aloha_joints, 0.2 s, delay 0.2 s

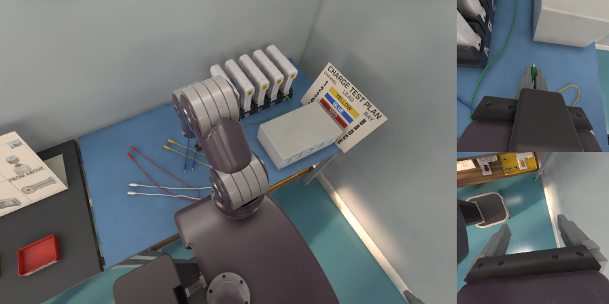R joints 14 -15 3 146 37 37 51, 302 -166 452, 32 29 -90, 95 -11 30, 94. L joints 92 47 75 43 -112 -51 21, 208 503 91, 72 -10 -69, -10 -99 3, 10. Torso joints 859. Base. Head 63 63. Camera -32 58 934, 21 40 -89, 89 -45 0
[1.608, 0.812, 1.315, 0.755, -1.962, -0.888, 0.375, 0.11, 0.252, -0.270, 0.058, 2.557, 0.651, 0.643, 0.882, 1.00, 0.859, 0.000, 0.000, 0.000, 1.100, 1.099]

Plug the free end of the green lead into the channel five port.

[1.615, 0.670, 1.473, 0.808, -1.630, -0.789, 0.318, 0.00, 0.251, -0.270, 0.058, 2.557, 0.652, 0.643, 0.882, 1.00, 0.859, 0.000, 0.000, 0.000, 1.100, 1.099]
